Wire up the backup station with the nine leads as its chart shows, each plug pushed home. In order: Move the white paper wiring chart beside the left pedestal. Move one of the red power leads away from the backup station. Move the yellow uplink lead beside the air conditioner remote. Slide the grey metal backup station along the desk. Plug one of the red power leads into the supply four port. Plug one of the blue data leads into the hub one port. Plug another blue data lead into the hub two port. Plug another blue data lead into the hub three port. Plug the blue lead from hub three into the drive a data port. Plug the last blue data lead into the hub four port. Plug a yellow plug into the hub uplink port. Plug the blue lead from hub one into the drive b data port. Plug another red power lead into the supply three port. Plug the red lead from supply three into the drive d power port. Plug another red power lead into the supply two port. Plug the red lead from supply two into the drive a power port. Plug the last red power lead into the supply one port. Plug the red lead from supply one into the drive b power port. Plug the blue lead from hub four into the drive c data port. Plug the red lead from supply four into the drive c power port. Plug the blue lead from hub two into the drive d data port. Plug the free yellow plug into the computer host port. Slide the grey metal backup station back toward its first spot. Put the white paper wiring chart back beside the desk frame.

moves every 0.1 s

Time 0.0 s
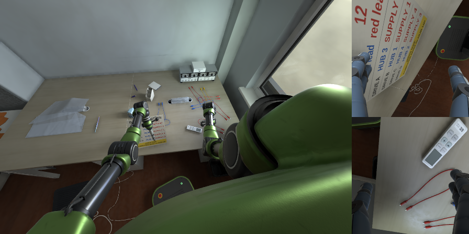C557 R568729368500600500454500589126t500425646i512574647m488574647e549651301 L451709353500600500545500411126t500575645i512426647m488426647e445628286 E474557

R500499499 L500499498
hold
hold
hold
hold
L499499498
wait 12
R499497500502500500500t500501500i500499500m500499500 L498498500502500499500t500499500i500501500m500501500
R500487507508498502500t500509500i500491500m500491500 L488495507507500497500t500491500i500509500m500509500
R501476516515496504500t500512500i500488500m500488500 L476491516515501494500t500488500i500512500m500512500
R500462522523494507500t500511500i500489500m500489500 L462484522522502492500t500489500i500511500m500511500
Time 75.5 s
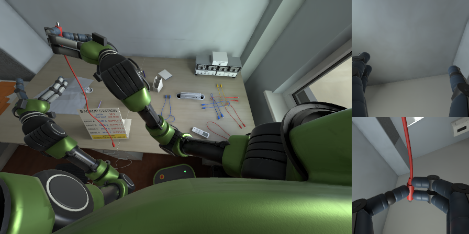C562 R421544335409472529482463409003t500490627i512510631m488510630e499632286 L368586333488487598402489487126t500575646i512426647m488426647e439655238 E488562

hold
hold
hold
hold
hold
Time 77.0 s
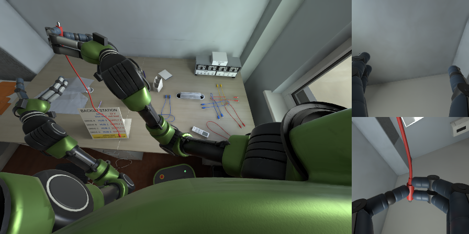C562 R421544336409472529482463409003t500490627i512510631m488510630e499632288 L368586334488486598402489487126t500575646i512426647m488426647e439655240 E488562

hold
hold
hold
hold
hold
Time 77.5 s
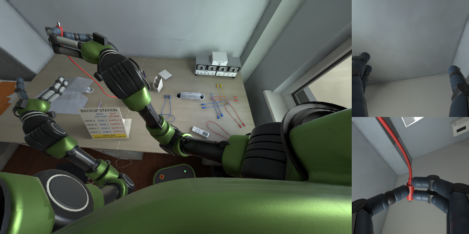C562 R421544336409472529482463409003t500490627i512510631m488510630e499632287 L368586334488487598402489487126t500575646i512426647m488426647e439655240 E488562

hold
hold
hold
hold
hold
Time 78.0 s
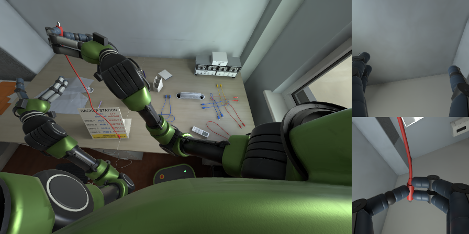C562 R421544336409472529482463409003t500490627i512510631m488510630e499632288 L368586334488486598402489487126t500575646i512426647m488426647e439655240 E488562

hold
hold
hold
hold
hold
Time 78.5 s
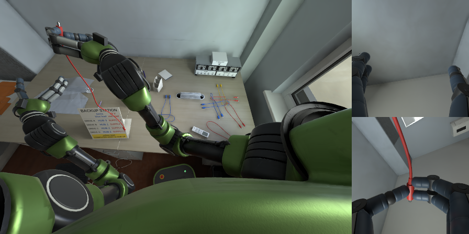C562 R421544336409472529482463409003t500490627i512510631m488510630e499632288 L368586334488486598402489487126t500575646i512426647m488426647e439655240 E488562

hold
hold
hold
hold
hold
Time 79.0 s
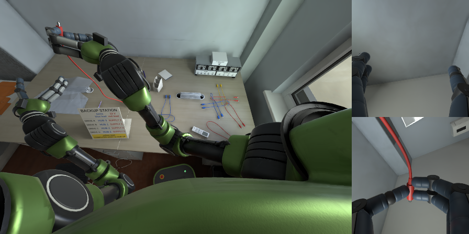C562 R421544336409472529482463409003t500490627i512510631m488510631e499632288 L368586334488486598402489487126t500575646i512426647m488426647e439655240 E488562

hold
hold
hold
hold
hold
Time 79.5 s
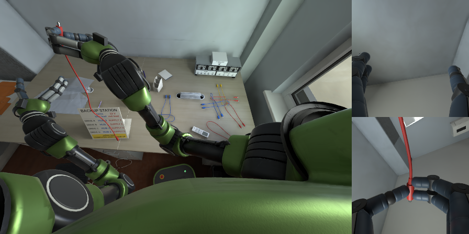C562 R421544336409472529482463409003t500490627i512510631m488510631e499632288 L368586334488486598402489487126t500575646i512426647m488426647e439655240 E488562

hold
hold
hold
hold
hold
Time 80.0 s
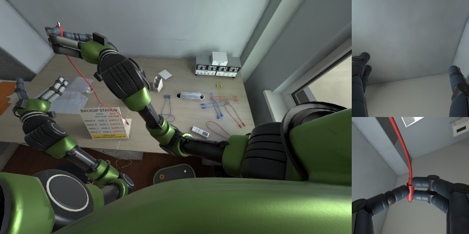C562 R421544336409472529482463409003t500490627i512510631m488510631e499632288 L368586334488486598402489487126t500575646i512426647m488426647e439655240 E488562

hold
hold
hold
hold
hold
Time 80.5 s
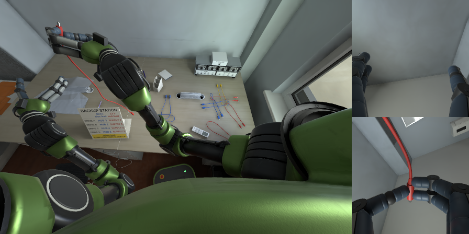C562 R421544336409472529482463409003t500490627i512510631m488510631e499632288 L368586334488486598402489487126t500575646i512426647m488426647e439655240 E488562

hold
hold
hold
hold
hold
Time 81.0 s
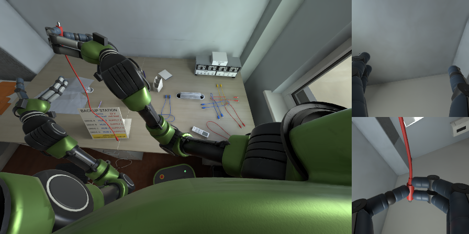C562 R421544336409472529482463409003t500490627i512510631m488510631e499632288 L368586334488486598402489487126t500575646i512426647m488426647e439655240 E488562

hold
hold
hold
hold
hold
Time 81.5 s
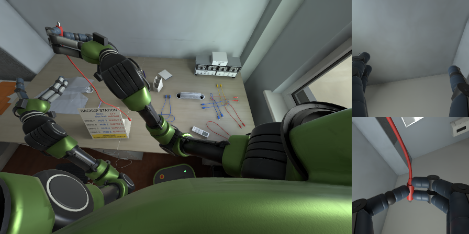C562 R421544336409472529482463409003t500490627i512510631m488510631e499632288 L368586334488486598402489487126t500575646i512426647m488426647e439655240 E488562

hold
hold
R502512499
R501527499500501501500
R501542499500502502500
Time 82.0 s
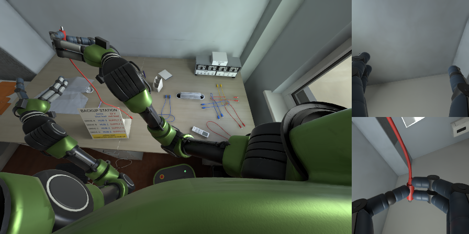C562 R421548336409472530482463409002t500491627i512510631m488510631e502635286 L368586334488487598402489487126t500575646i512426647m488426647e439655240 E488562

R501550498
R502557498
R502561498500501501500
R501563499
R501564499500500500500
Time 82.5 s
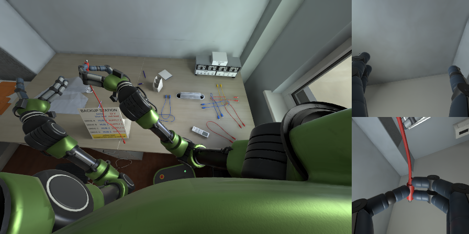C562 R421573336410470531481463409002t500491627i512510631m488510631e519648276 L368586334488486598402489487126t500575646i512426647m488426647e439655240 E488562

R501564498500499499500
R503564498500499498500
R508564497500499497500
R514565497499499496500
R524565496497500493500
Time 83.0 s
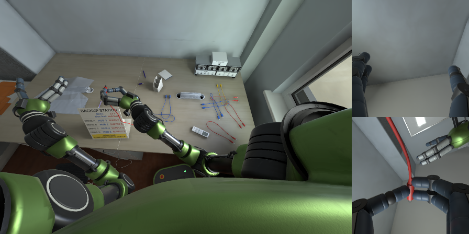C562 R422600335409473530481463409002t500491627i512510631m488510631e537654267 L368586334488487598402489487126t500575646i512426647m488426647e439655240 E488562

R533564495495502492500
R541562494493503491500
R545561493492504491500
R548559493488505492500
R549558492483507494500
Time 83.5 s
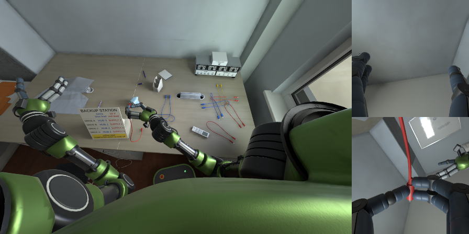C562 R438629334407488535473458414002t500491626i512510631m488510631e557655255 L368586335488486598402489487126t500575646i512426647m488426647e438655240 E488562

R549557492476510497500
R550556493470513500500
R550556492467516502500
R551555492466518502500
R551556492466521501500
